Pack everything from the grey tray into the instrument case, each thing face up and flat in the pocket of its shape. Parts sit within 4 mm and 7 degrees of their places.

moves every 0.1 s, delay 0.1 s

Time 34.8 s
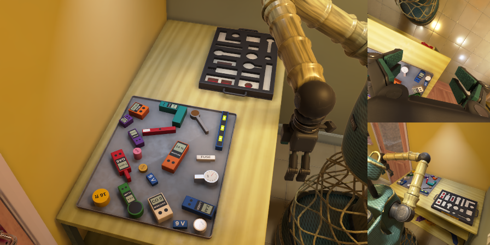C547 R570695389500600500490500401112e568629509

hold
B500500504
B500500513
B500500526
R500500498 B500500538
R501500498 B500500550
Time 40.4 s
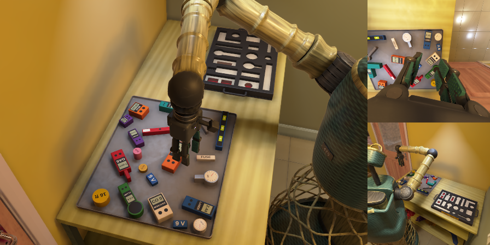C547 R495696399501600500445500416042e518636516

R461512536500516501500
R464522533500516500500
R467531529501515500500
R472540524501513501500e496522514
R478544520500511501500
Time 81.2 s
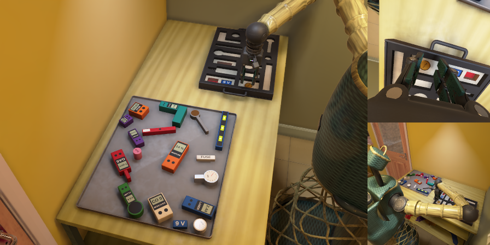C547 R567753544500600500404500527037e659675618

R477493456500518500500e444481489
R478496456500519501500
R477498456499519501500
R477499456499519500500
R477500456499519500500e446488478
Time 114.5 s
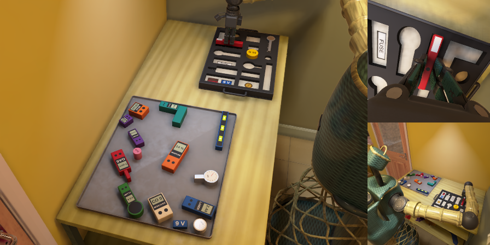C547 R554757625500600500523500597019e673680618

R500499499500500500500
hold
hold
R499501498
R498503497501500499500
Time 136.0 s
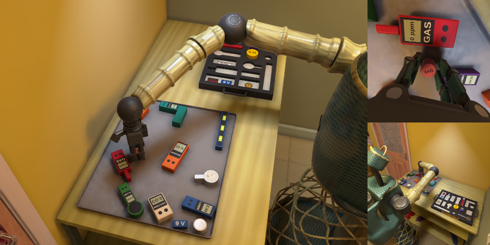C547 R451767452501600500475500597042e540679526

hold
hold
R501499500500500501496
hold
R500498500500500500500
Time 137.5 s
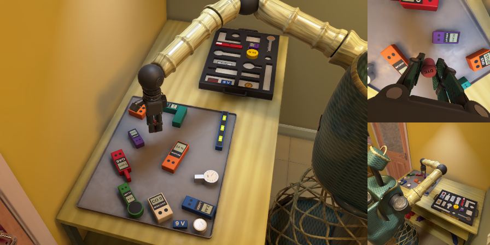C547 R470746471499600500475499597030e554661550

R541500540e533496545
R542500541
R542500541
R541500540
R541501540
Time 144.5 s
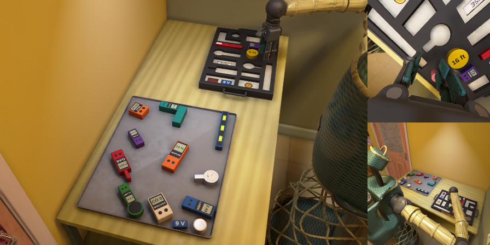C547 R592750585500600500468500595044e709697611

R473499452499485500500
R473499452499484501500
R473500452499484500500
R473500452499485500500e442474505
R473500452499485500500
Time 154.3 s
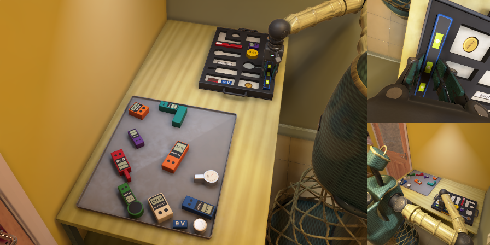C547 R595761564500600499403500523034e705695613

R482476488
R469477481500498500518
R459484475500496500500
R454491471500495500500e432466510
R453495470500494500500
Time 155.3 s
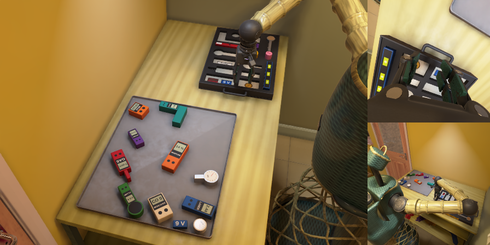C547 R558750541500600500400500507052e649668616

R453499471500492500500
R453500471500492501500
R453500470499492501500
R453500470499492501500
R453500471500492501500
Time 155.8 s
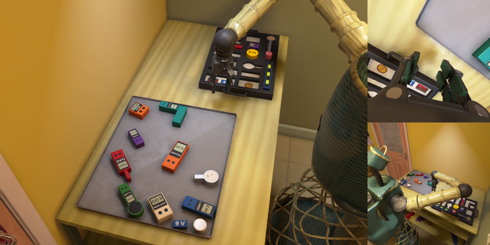C547 R533750525501600500400501492052e617662606

R453500472500492501500e452501475
R452499471500492501500e454503474
R452500471500492501500e455503472
R453500471500492501500
R453500471500492501500
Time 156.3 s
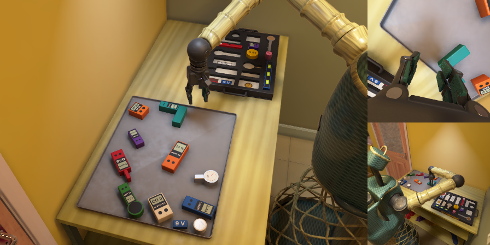C547 R508750509501600500402501478052e590661591

R453500472500491501500
R453500472500491501500
R453500472500492501500
R453501472500492501500
R452501472500492501500
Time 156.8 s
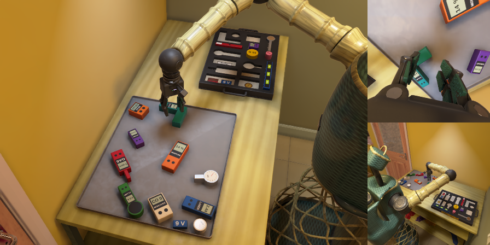C547 R482750494501600500407501463052e569664572

R453502472500493501500
R454504472500493501500
R457507475500494501500
R462510479500496501500
R470513484
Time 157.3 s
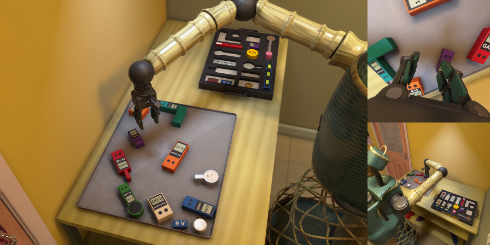C547 R458751478502600499413501451052e551670550

R479516489501499501500
R488515494
R495511498500500501500
R499507501
hold
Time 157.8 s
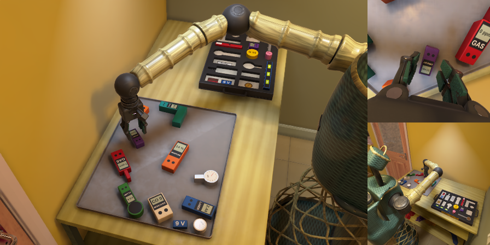C547 R448759472501600500414501449052e545677538

hold
hold
R500503501
R500507502
R500511501
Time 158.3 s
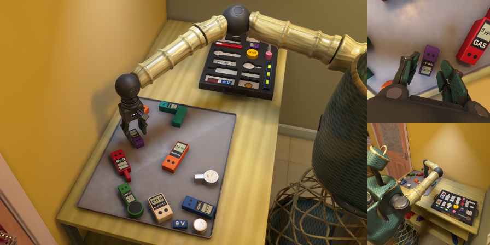C547 R448760472501600500414500449052e545677539

R500513500
R500512500
R500510500
R500506500
R500503500
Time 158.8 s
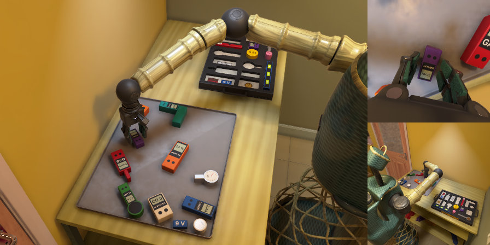C547 R448766473501600500414501449052e545681539

R500501500
R500500500500500500481
R500500500
hold
hold
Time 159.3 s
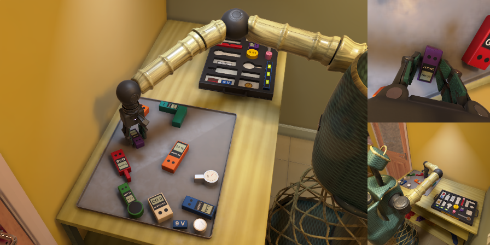C547 R448767473501600500414501449040e545681539

R500500499500500501495
hold
R500496500
R500489500
R503477502
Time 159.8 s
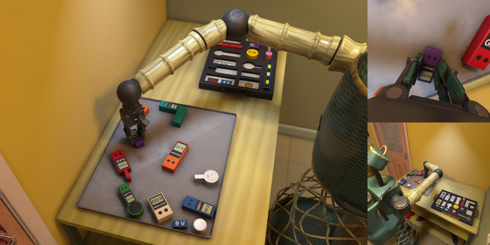C547 R448766473500600500414500449035e545681539

R508464505
R518460513500499499500
R530465522500498499500
R538475529500496500500
R543484532500493499500
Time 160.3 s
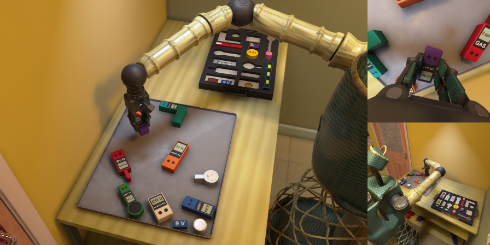C547 R455750478500600500415500448035e551670548

R545491533500491499500
R545496533500490499500
R546498533500491499500
R546499534500491498500e537501541
R546500534500490499500
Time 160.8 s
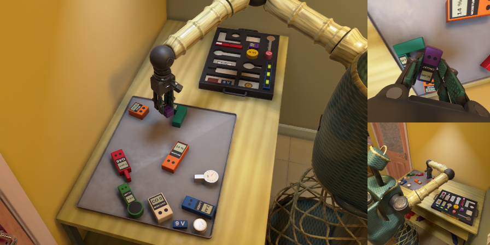C547 R479745496499600500423499436035e569664573

R545501534500490499500
R545500534500491499500
R546500533500491499500
R546500534500490499500
R546500534500490499500
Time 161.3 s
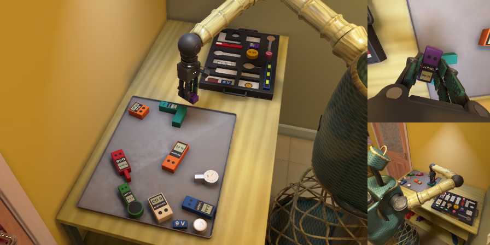C547 R503745514499600500436499423035e592664593

R546501534500490499500
R546501534500491499500e552508527
R546500534500491499500e552511524
R546500534500490499500
R546500534501490499500
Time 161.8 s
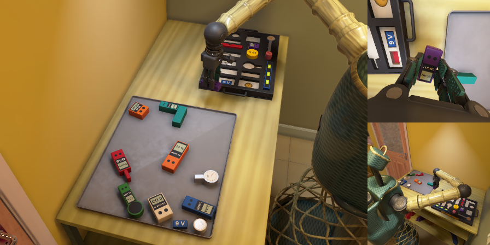C547 R528745533500600499450499413035e620667608

R546500534501491499500
R546501534500491499500
R546502534500490499500
R546504533500491499500e562521508
R545505533501492499500
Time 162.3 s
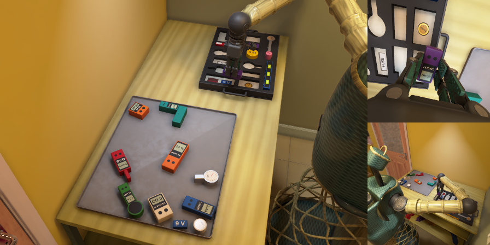C547 R552745551500600499466499406035e652673617

R542508531501493499500
R537512527500495499500
R528516521
R518519513
R509518507
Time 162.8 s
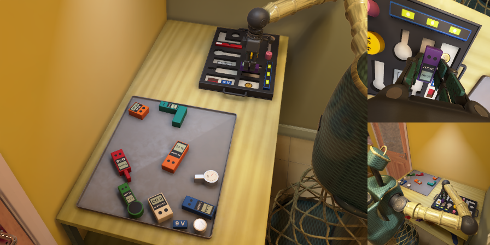C547 R573751566500600499476499403035e681684618

R503512502
R501507500
hold
hold
hold
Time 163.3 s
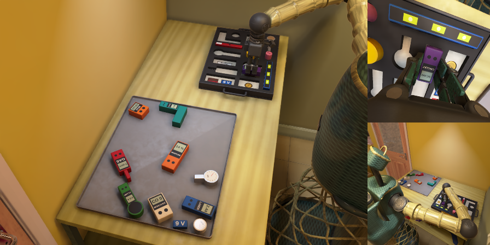C547 R575757568501600499476499403035e684686618

hold
hold
R499499499
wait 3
R500500499
R499502499501500500500
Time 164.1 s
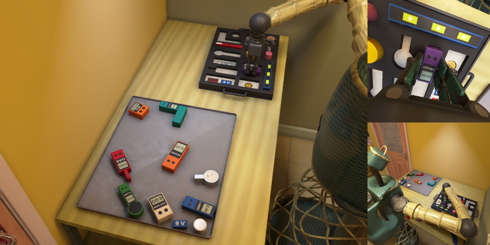C547 R575757568501600499476499403035e684686618

R499504499
R500504499
R500504500
R500504500
R499504499
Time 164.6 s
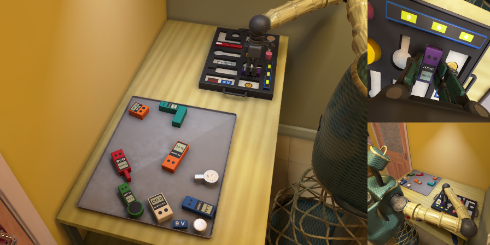C547 R575759568501600500476500403035e683687618

R499504499
R500504499
R500504499
hold
R500501500
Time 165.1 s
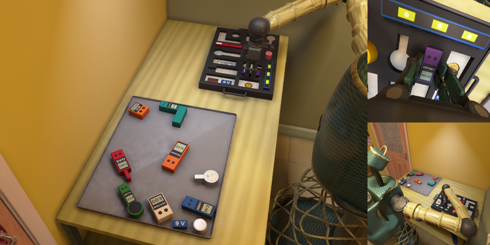C547 R575762568501600500476500403035e683687618

hold
hold
hold
R500500499500500500510
R500500499500500500506
hold
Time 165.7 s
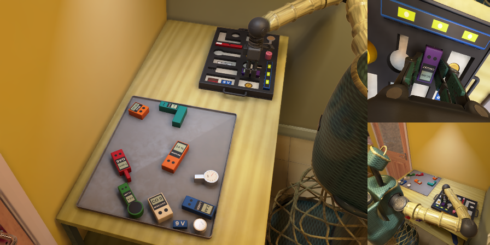C547 R575762568501600500476500403046e683687618

hold
R500496500
R500489500
R497481492
R492475479
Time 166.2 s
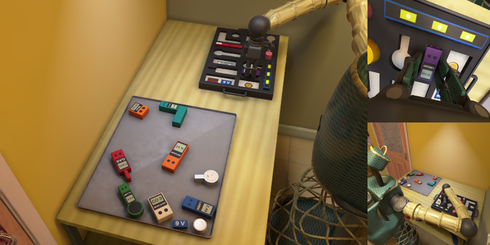C547 R575759568501600500476500403042e683687618

R487476465500499500530
R483483455500498500500e458483502
R481491449500498500500e447483500
R480496447500497500500e441483497
R479498446500497500500e439483495
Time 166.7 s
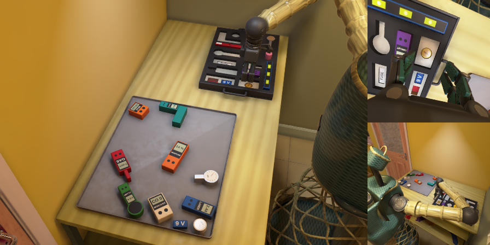C547 R567750547501600500479501402072e665678618

R479499447499497500500e440484492
R480499447499496500500e439485488
R480500447499496500500e438485484
R480500446499497500500e437487480
R479500446499497501500e438490477
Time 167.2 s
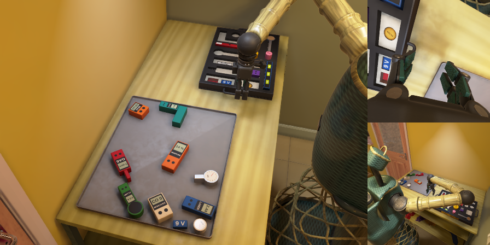C547 R556749518501600501485501401072e631669612

R480500447499497501500e440491473
R480500447499497500500e441492470
R479500447499496500500e442494466
R479500447500496501500e445495465
R480500447500497501500
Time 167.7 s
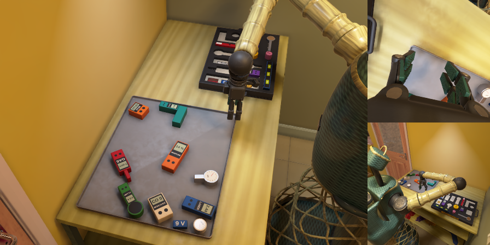C547 R545749490501600501491501400072e598664597

R480500447499497500500
R479500447499497500500
R479499447499497501500e457500457
R480500448499496501500e460503456
R480501448499496501500e463503456
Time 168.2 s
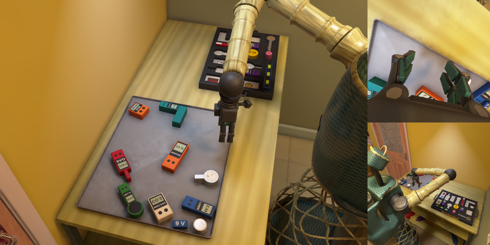C547 R535749461501600501497501400072e571662574

R479503448500497501500e464504453
R480505448500497500500
R481507452
R483510458499498501500
R487514467
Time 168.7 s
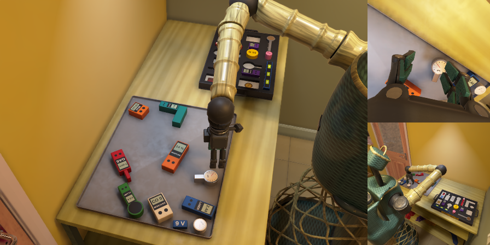C547 R524752434501600501502501400072e552664549

R491517478
R494516488
R498512496
R499507500
hold
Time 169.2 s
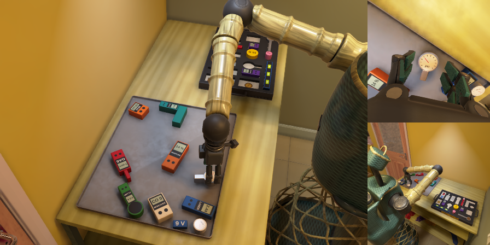C547 R521759425500600500503500400072e546668538

R500500500
hold
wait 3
R500500501
hold
hold
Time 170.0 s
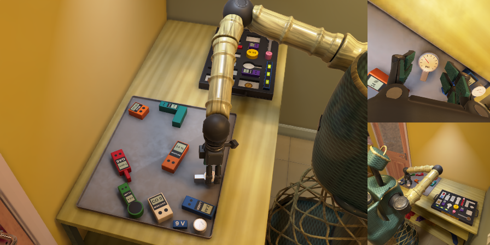C547 R521760425500600500503500400072e546669538

hold
R500503500
R500507500
R500511499
R500513499500501500500
R500512500
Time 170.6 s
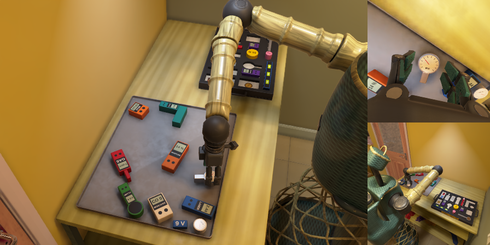C547 R521762425500600500503500400072e546670538

R500509500
R500506500
R501503499500500500479
R501501499
R500500500
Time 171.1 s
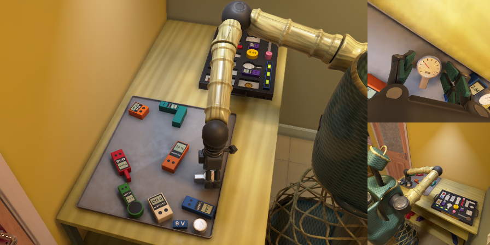C547 R521767425500600500502500400070e545673537

hold
hold
R500497500500500500495
R500492500
R500483500
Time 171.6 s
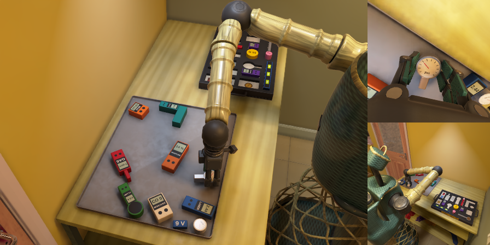C547 R521766425500600500502500400054e545673537

R501476501
R503470508
R506468516500501500500e512485519
R509472525500506499500
R511479531500512499500
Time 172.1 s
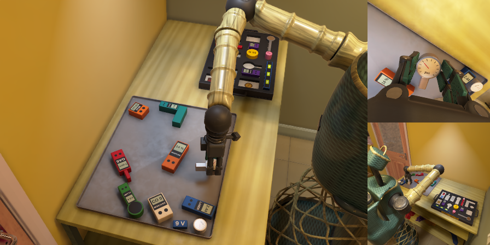C547 R523752430500600500501500400054e549665542

R512484535500518500500
R512489536500523500500
R513493537500525500500
R513495538500526499500
R513497538500526499500
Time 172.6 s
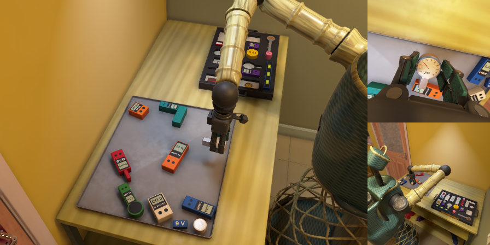C547 R529746449500600499463499407054e561658560

R513498537500525499500
R513499538501525500500e528497531
R513499538501525500500
R513499538500526500500
R513499538500526499500
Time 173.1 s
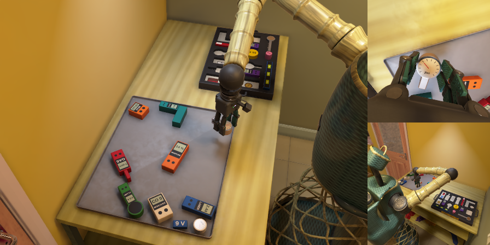C547 R536745470500600499424499435054e576656577

R513500537500525499500
R512499537501525500500
R513499538501525500500e536501526
R513499538500525500500
R513500538500525499500
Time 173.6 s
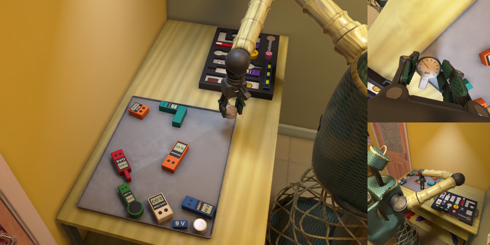C547 R543745491500600499403500478054e595655592

R513499538501525499500
R513499537501526500500
R513499537500526500500
R513499538500525500500e542508519
R513499538501525499500e540510517
